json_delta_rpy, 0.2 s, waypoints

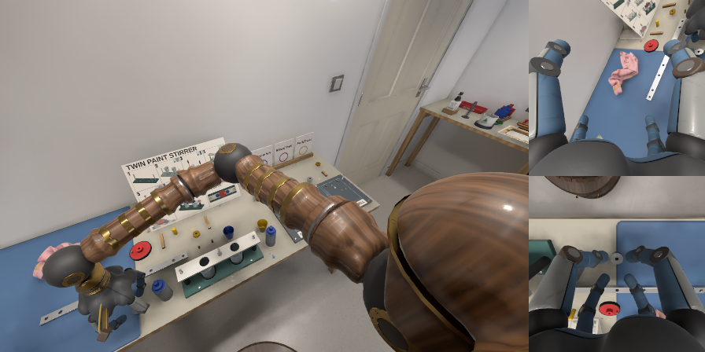R 468 231 61, 0 0 -100, 71 71 0, 50, tips 0 -35 179, 34 0 179, 0 35 179, -34 0 179. L 556 537 310, 66 -53 -54, -56 -82 12, 195, tips 0 110 179, 110 0 179, 0 -110 179, -110 0 179. Base. Camera 108 -35 776, 64 -35 -68, -48 -88 0

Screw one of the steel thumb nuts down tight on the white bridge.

{"right": {"position": {"x": 0.8, "y": -0.2, "z": -13.3}, "grip": 0.21, "thumb": {"thumb_x": 0.0, "thumb_y": 5.0, "thumb_z": 0.0}, "index": {"index_x": -5.0, "index_y": 0.0, "index_z": 0.0}, "middle": {"middle_x": 0.0, "middle_y": -5.0, "middle_z": 0.0}, "ring": {"ring_x": 5.0, "ring_y": 0.0, "ring_z": 0.0}}, "left": {"position": {"x": -0.1, "y": 0.1, "z": 0.1}, "middle": {"middle_x": 0.0, "middle_y": -0.1, "middle_z": -0.1}, "ring": {"ring_x": -0.1, "ring_y": 0.0, "ring_z": 0.0}}}
